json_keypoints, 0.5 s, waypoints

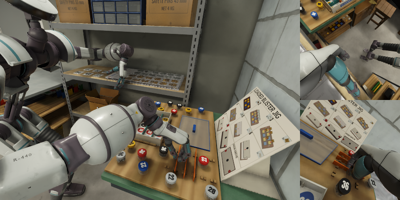R 786 -297 880, 17 -6 -98, 92 -34 18, 0, tips 21 50 153, 33 67 154, 9 68 154. L 383 348 984, -73 14 -67, -51 53 67, 119, tips 21 14 152, 30 -130 154, 6 -130 154. Base. Camera 645 -735 1352, 3 90 -44, 100 -2 4
{"right": {"points": [765.6, -289.3, 998.3, 776.4, -293.4, 878.4, 794.9, -300.3, 882.0], "thumb": [21.3, 49.7, 152.6], "index": [33.3, 67.3, 154.1], "middle": [9.1, 67.6, 153.7]}, "left": {"points": [470.8, 330.8, 1063.9, 347.4, 384.7, 1030.8, 418.5, 310.7, 937.1], "thumb": [21.4, 13.5, 151.9], "index": [29.9, -129.6, 153.6], "middle": [5.8, -130.1, 154.5]}, "base": [0.0, 0.0, 0.000]}

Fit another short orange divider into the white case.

{"right": {"points": [756.2, -271.9, 1068.5, 766.1, -274.5, 948.5, 785.9, -278.9, 952.0], "thumb": [24.3, 71.2, 144.2], "index": [31.5, 57.2, 149.9], "middle": [8.3, 58.7, 149.3]}, "left": {"points": [471.1, 332.2, 1063.8, 347.6, 385.9, 1030.8, 418.5, 311.7, 937.1]}, "base": [0.0, -0.1, 0.000]}
